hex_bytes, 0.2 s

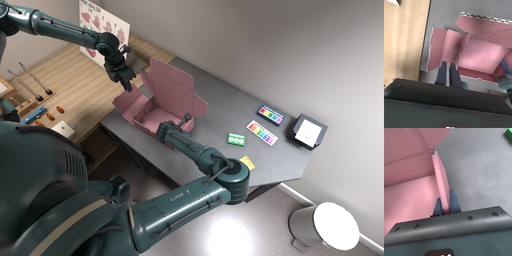R -34 746 400, 28 86 43, 83 0 -55, 10. L -276 599 545, 1 100 1, 86 0 -52, 8. Base. Camera 1594, 0 87 50, 100 0 0

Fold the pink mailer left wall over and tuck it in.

800800800800800800EB380C5CE8366248167FCEB4800800800
